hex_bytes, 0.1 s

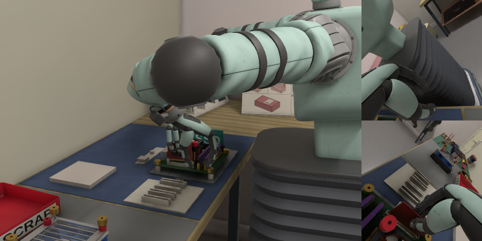R -9 369 1021, 7 100 1, -42 4 -91, 4, tips 12 30 105, 20 47 106, 6 48 105. L 36 317 783, 1 100 0, -97 1 -22, 25, tips 12 -21 104, 20 -58 105, 6 -58 105. Base. Camera 449, 0 27 96, 100 0 0

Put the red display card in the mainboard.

80B8008058017DB804FFF800800800800800800800800800800800800800800800B16800800800800800800800800800800800800
